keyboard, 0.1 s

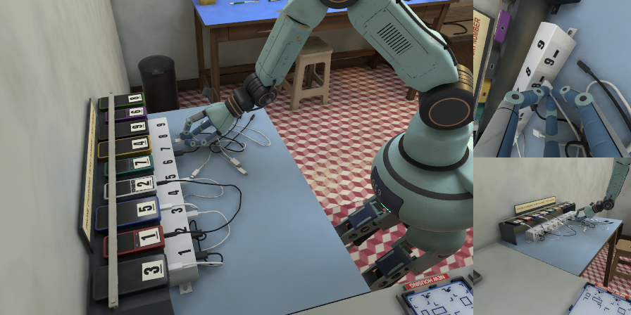R -142 638 804, -82 53 -20, 51 85 13, 5, tips 0 -14 147, 8 4 147, -8 3 146. Base. Camera 672, 0 66 75, 100 0 0

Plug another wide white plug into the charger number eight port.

> a1 x5 index -2 0 -2 middle 2 0 -1
